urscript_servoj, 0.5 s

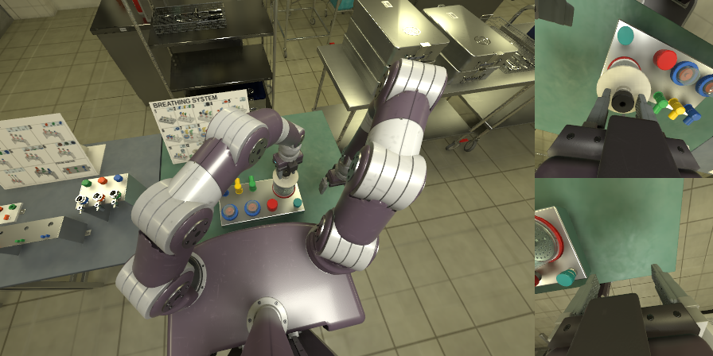R joints 33 29 32 117 -14 2 -19, 296 -343 144, 0 -1 -100, 0 -100 1, 94. L joints -48 42 26 72 0 40 -120, 377 -161 192, 0 -1 -100, -21 98 -1, 46. Torso joints 848. Base. Camera 6 -15 884, 46 -9 -88, -20 -98 0
servoj([0.5720, 0.5008, 0.5607, 2.0406, -0.2431, 0.0296, -0.3257]) # right
rq_move(0) # right
servoj([-0.8341, 0.7255, 0.4495, 1.2579, 0.0059, 0.6976, -2.0971]) # left
rq_move(129) # left
set_torso([0.848])
set_base([0.000, 0.000, 0.0000])

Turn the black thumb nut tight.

rq_move(1) # right
servoj([-0.8335, 0.7284, 0.4463, 1.2556, 0.0081, 0.7066, -0.9490]) # left
set_base([0.000, 0.000, 0.0001])
